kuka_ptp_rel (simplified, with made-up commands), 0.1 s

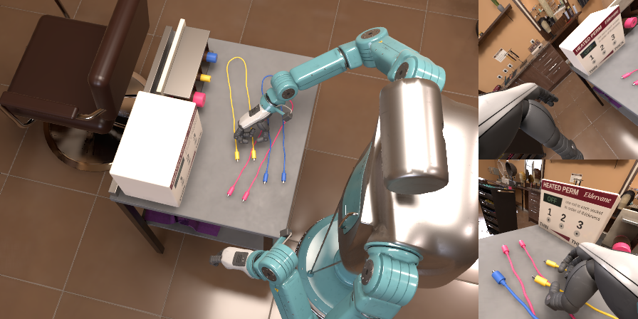R joints 25 46 -47 96 64 -37 19, 444 -174 33, -14 44 -88, 95 30 -1, 12, tips 17 28 107, 17 66 108, 6 43 74. L joints 19 30 -10 144 26 -113 32, 377 242 229, -2 0 -100, -100 0 2, 96, tips 15 12 123, 21 -106 124, 4 -106 125. Torso joints 389. Base. Camera 256 496 1655, 12 -35 -93, -97 -24 -4

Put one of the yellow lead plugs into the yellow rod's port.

R: PTP_REL {A1 1.11, A2 -0.62, A3 -0.97, A4 -1.99, A5 4.55, A6 -0.10, A7 -6.34}
R: GRIP(12.3)
